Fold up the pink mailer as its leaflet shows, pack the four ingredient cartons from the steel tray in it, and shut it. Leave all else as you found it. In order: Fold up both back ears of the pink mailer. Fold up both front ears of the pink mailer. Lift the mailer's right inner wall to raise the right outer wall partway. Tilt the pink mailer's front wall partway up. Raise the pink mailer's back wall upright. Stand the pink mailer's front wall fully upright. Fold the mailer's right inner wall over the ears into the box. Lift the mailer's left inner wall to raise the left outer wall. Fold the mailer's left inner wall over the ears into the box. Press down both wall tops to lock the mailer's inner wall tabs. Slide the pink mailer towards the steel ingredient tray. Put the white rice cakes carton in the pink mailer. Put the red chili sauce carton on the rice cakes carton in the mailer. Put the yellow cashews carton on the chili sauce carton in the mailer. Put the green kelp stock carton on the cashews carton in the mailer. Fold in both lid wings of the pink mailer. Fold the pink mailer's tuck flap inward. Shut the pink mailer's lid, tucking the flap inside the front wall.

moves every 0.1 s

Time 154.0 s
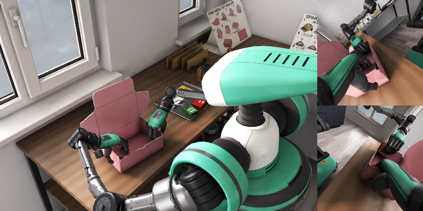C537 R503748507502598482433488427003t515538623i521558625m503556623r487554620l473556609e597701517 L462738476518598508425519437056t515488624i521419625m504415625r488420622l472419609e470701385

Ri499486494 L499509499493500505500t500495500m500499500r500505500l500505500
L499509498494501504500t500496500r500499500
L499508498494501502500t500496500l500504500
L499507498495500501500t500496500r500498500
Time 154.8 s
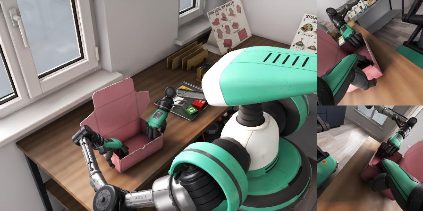C537 R503748507502598482433488427003t515538623i521557625m503556623r487554620l473556609e597701517 L461745473510599490424501436044t515477624i521419625m504416626r487419622l472422609e470699390

L499505499494500506500t500496499i500506500m500504500
L498504499496500505500m500503500l500501500
L498504498497500503500t500497500i500505500m500503500
L497503498500500499500r500501500
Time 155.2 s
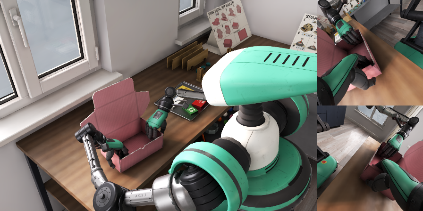C537 R503748507502598482433488427003t515538623i521558625m503556623r487554620l473556609e597701517 L460746473505599486424494436037t515473623i521422625m504419626r487420622l472422609e470698391

L497502497503500496500t500499500l500501500
L496501497505500495500r500501500
L496501497506500494500
L496500497506500493500l500501500
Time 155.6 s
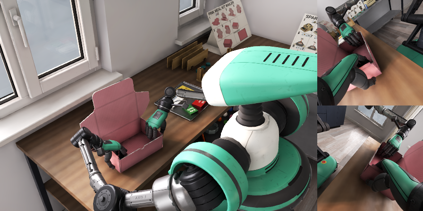C537 R503748507502598482433488427003t515539623i521558625m503556623r487554620l473556609e597701517 L459746472513599493423505436037t515472623i521422626m504420626r487420622l472423609e470699390

L497500497506499493500t500497499i500507499m500503499r500501500
Rt498525489i500484493 L498499498505499495500t500496499
L498499498t500495499i500508499m500503499l500501500
Lt500496499i500508499m500503499r500502500
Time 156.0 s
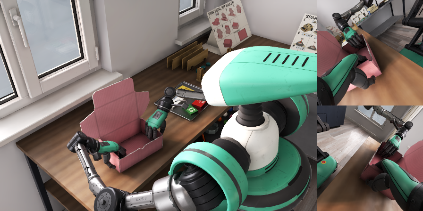C537 R503748507502598482433488427003t515539623i523558625m503557623r487555620l473556609e597701517 L459746472518598498424513436031t516468622i521423625m504421625r487421622l472424609e471700389

Ri498486494r501494497 Lt500496499i500509499m500504500l500501500
Lt500495499i500509499r500502500l500501500
L499499500498500499500t500497500i500505500m500502500r500501500
Ri499485493 L500496501493501496500t500501500i499500500m500499500r500499500l500499500
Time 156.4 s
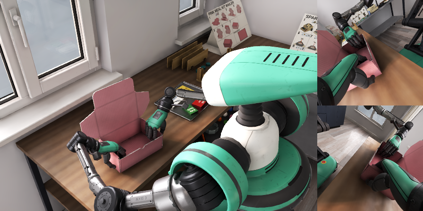C537 R503748507502598482433488427003t515539624i522558625m503557623r487555620l473556609e597702517 L459746472520598495424512436029t515467622i521424626m504422625r487422622l472425609e471700389

L502494503489502493500i500499500
L502493504487502492500
L502496503487502491500
L501499502488501491500
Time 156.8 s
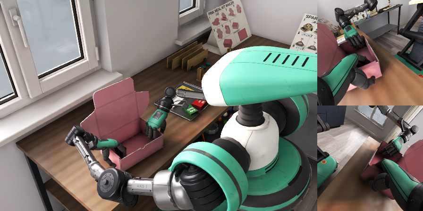C537 R503748507502598482433488427003t515539624i522558624m503557623r488555620l473556609e597701517 L460744472531592477424510436033t515470623i521423626m504421625r487421622l472424609e472694402

L501503500490501492500
L500511499i500501500
L500516499t501497500i500502500
L500516498t500506502i500505500m500504500r500505500l500503500
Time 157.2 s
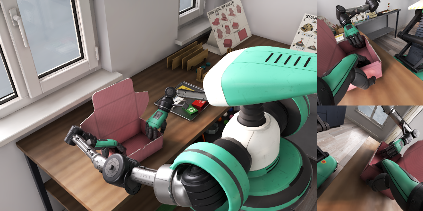C537 R503748507502598482433488427003t515539624i522558625m503557623r487555620l473556609e596701517 L460745473534590473423510436033t516470623i521424626m504421625r487421622l472423609e475689412

Li500505500m500505500
L501513496495499496500t499505501i500501500m500505500r500505500
L502512495t499503500i500502500m500504500r500504500
L503508494493499495500t500499500m500501500r500504500l500504500
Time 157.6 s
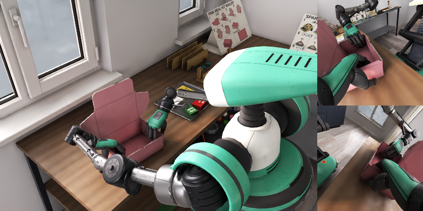C537 R503748507502598482433488427003t515539623i522559625m503557623r487555620l473556609e597702517 L460746474531592476423509437034t515477624i521427626m504427625r488426622l473426609e475689411

L503498494t500488497i499507498m500502499r500502499
L502493495495499497500t502476493i499513497m500505498r500504499
L502495496500499504500t503470488i499517495m500508497r500505499
L503498498505499510500t503478492i500513497m500505499e492513465
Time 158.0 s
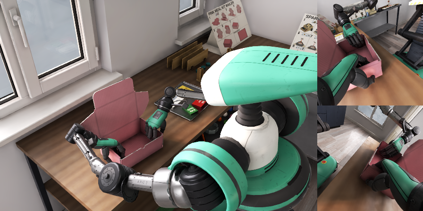C537 R503748507502598482433488427003t515539624i522558624m503557623r487555620l473556609e597702517 L460744473528592474423506436020t516466622i520433625m504431624r487430621l473430609e473692406

L504501499508499513500t502482494i500513497m500504500l500503500
L504503500508499514500t502479491i500516495m500505499r500503499
L504504501506499513500t502478491
L503504501504500510500t503474489i499516495m500506499r500503500l500503500
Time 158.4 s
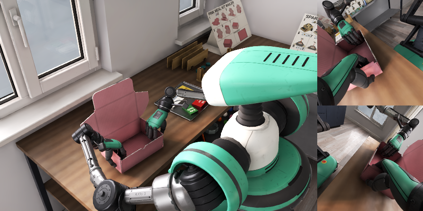C537 R503748507502598482433488427003t515539624i522558624m503557623r487555620l473556609e597701517 L460746473508599485424496435013t516464622i521437624m504435623r487434620l473433609e470697393

L501503500501501506500
L501503500500501502500t503474488i499514495r500502500l500503500
L500502500502500498500t503475489i500515495m500504499r500503500l500503500
L500502500505500495500
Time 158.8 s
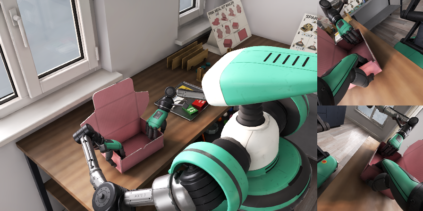C537 R503748507502598482433488427003t515538624i522558624m503556623r488555620l473556609e597701517 L459746472507599487424496436005t516459621i521440624m504439623r487437621l472437609e470697391

L500501500506500494500i499515495m500504499
L500501500507500493500t503477489i499516494r500502500l500502500
L500501500507500492500r500502500
L500501500506500493500i499517493m501505498r500502500
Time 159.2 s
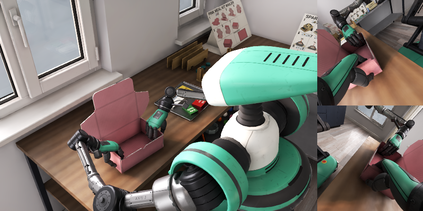C537 R503748508502598482433488427003t515539624i522558624m503556623r488555620l473556609e597701517 L459746472517598495424510436003t516458621i522440625m504439624r487439621l472438609e470699389

L501501500i498518493m501506498r501503499l500501500
Ll500502500
L501501501501500500500
Rt499525488m501494497 L501501501
L504501499501499500500
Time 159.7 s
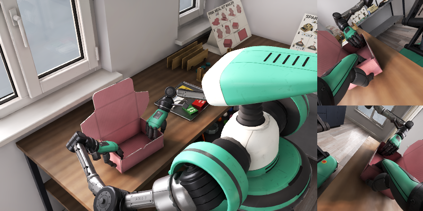C537 R503748507502598482433488427003t515538624i522558624m503556623r488555620l473556609e597701517 L459746472518598497424512436003t516458621i520440625m504439624r488439621l472439609e471699389

R502500498499499500500 L509501494500495500500
R503500497499498500500 L515501489500492500500
L518501487500490500500
L516501488501491500500
